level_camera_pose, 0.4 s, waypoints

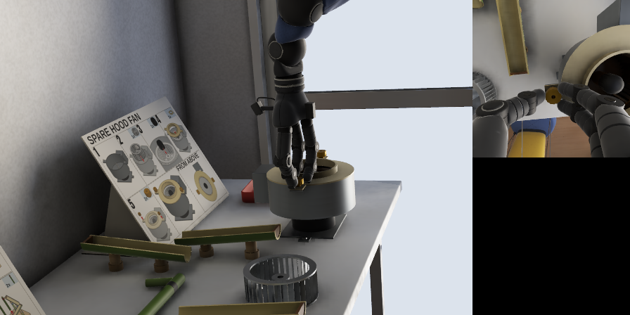R 82 459 1554, 0 100 0, 47 0 88, 19, tips 0 -21 176, 15 19 178, -15 21 178. Base. Camera 1412, -2 26 97, 100 9 0
R520615638500600500547500588019t500500500i500500500m500500500 B500500500

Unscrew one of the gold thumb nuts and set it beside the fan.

R520615639500600500597500526033t500493500i500508500m500506500
